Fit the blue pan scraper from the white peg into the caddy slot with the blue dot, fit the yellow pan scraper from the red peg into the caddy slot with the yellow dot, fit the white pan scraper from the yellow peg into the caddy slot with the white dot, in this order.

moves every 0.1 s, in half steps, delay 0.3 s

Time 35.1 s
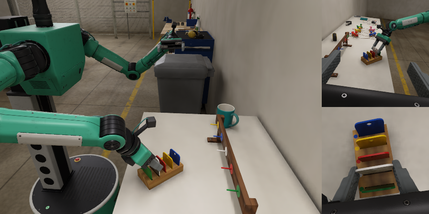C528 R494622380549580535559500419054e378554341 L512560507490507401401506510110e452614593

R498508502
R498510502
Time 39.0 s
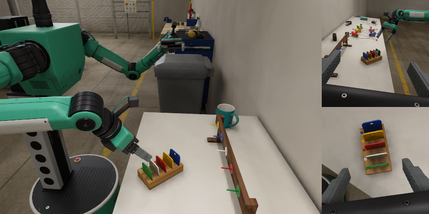C528 R484602372549580535559500419085e364555340 L512560507490507401401506510110e452614593

done
